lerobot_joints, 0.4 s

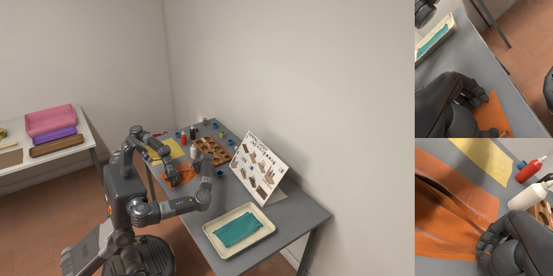R joints 96 11 -76 73 98 -67 -32, 553 92 14, 0 1 -100, 0 100 1, 0, tips 15 43 122, 20 56 125, 4 56 124, -13 53 122, -28 55 109. L joints 106 56 -91 133 103 -53 -17, 354 85 16, 0 -3 -100, 0 100 -3, 42, tips 15 -18 124, 21 -76 126, 4 -76 126, -13 -75 122, -28 -78 109. Torso joints 136. Base. Camera -29 -1149 1281, 39 72 -58, 87 -49 -2
{"right_j1.pos": 96.2, "right_j2.pos": 10.8, "right_j3.pos": -75.8, "right_j4.pos": 73.0, "right_j5.pos": 98.1, "right_j6.pos": -67.0, "right_j7.pos": -31.8, "right_grip.pos": 0, "right_thumb_x.pos": 14.9, "right_thumb_y.pos": 42.8, "right_thumb_z.pos": 122.0, "right_index_x.pos": 20.5, "right_index_y.pos": 56.3, "right_index_z.pos": 124.7, "right_middle_x.pos": 4.2, "right_middle_y.pos": 55.9, "right_middle_z.pos": 123.9, "right_ring_x.pos": -12.6, "right_ring_y.pos": 53.0, "right_ring_z.pos": 121.9, "right_little_x.pos": -28.0, "right_little_y.pos": 54.5, "right_little_z.pos": 109.0, "left_j1.pos": 106.2, "left_j2.pos": 56.1, "left_j3.pos": -90.7, "left_j4.pos": 132.6, "left_j5.pos": 102.5, "left_j6.pos": -52.7, "left_j7.pos": -17.1, "left_grip.pos": 44, "left_thumb_x.pos": 14.7, "left_thumb_y.pos": -18.2, "left_thumb_z.pos": 124.3, "left_index_x.pos": 21.1, "left_index_y.pos": -75.5, "left_index_z.pos": 125.6, "left_middle_x.pos": 3.6, "left_middle_y.pos": -75.6, "left_middle_z.pos": 125.5, "left_ring_x.pos": -12.9, "left_ring_y.pos": -75.3, "left_ring_z.pos": 121.8, "left_little_x.pos": -27.8, "left_little_y.pos": -78.0, "left_little_z.pos": 109.3, "t1.pos": 135.7, "forward.pos": 0.0, "left.pos": 0.0, "turn_left.pos": 0.0}

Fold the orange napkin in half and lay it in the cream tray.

{"right_j1.pos": 96.1, "right_j2.pos": 10.8, "right_j3.pos": -75.9, "right_j4.pos": 72.9, "right_j5.pos": 98.0, "right_j6.pos": -66.9, "right_j7.pos": -31.8, "right_grip.pos": 0, "right_thumb_x.pos": 17.1, "right_thumb_y.pos": 52.9, "right_thumb_z.pos": 118.0, "right_index_x.pos": 20.0, "right_index_y.pos": 49.7, "right_index_z.pos": 122.5, "right_middle_x.pos": 4.3, "right_middle_y.pos": 53.7, "right_middle_z.pos": 123.0, "right_ring_x.pos": -12.7, "right_ring_y.pos": 52.9, "right_ring_z.pos": 121.9, "right_little_x.pos": -28.0, "right_little_y.pos": 54.5, "right_little_z.pos": 109.0, "left_j1.pos": 106.0, "left_j2.pos": 55.7, "left_j3.pos": -90.8, "left_j4.pos": 132.7, "left_j5.pos": 101.6, "left_j6.pos": -52.1, "left_j7.pos": -16.7, "left_grip.pos": 23, "left_thumb_x.pos": 15.8, "left_thumb_y.pos": -32.4, "left_thumb_z.pos": 122.3, "left_index_x.pos": 21.1, "left_index_y.pos": -68.2, "left_index_z.pos": 124.6, "left_middle_x.pos": 4.6, "left_middle_y.pos": -71.5, "left_middle_z.pos": 124.5, "left_ring_x.pos": -13.0, "left_ring_y.pos": -69.3, "left_ring_z.pos": 121.8, "left_little_x.pos": -27.8, "left_little_y.pos": -71.0, "left_little_z.pos": 109.3, "t1.pos": 135.4, "forward.pos": 0.1, "left.pos": -0.2, "turn_left.pos": 0.0}
